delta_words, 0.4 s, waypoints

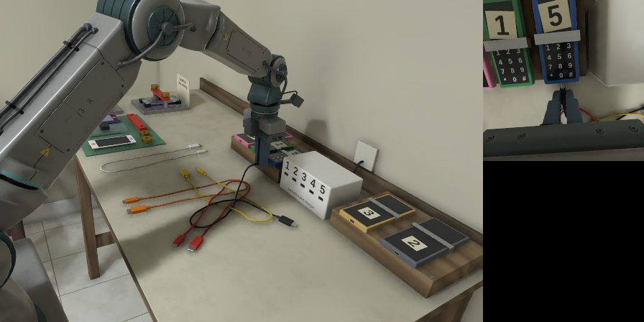R 81 405 836, 5 100 3, 52 0 -85, 8. Base. Camera 1278, 3 44 90, 100 -8 0

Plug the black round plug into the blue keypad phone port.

R right 12 away 6 tipaway 0 close 8 B500500500
